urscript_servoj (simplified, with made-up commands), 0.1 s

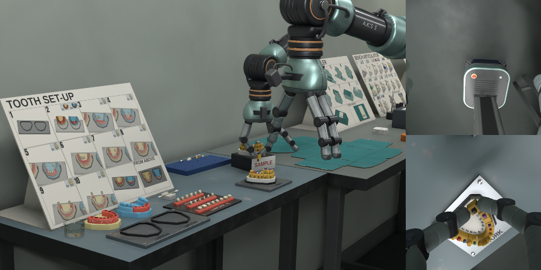R joints -38 40 107 34 -67 -145, 214 -405 896, -2 -1 -100, -92 38 2, 52, tips 0 -12 144, 12 12 144, -12 102 129. L joints 31 -12 73 -11 -105 94, 572 145 1061, 0 0 -100, 0 -100 0, 126, tips 0 75 145, 12 -74 147, -12 -74 147. Torso joints 945. Base. Camera 1363 995 1293, -56 -81 -19, -83 56 2
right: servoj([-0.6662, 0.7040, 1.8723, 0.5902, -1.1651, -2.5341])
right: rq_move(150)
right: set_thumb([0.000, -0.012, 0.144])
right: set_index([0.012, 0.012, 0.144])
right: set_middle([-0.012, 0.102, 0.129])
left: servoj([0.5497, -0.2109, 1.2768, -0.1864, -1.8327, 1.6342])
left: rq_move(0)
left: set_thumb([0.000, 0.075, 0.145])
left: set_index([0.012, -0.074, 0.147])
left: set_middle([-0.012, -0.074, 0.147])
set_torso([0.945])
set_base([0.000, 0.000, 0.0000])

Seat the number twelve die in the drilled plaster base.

right: servoj([-0.6429, 0.6163, 1.8774, 0.5181, -1.2064, -2.6964])
right: rq_move(180)
right: set_thumb([0.000, -0.010, 0.144])
right: set_index([0.012, 0.010, 0.143])
left: servoj([0.5508, -0.2124, 1.2743, -0.1880, -1.8315, 1.6349])
set_base([0.000, 0.000, 0.0003])
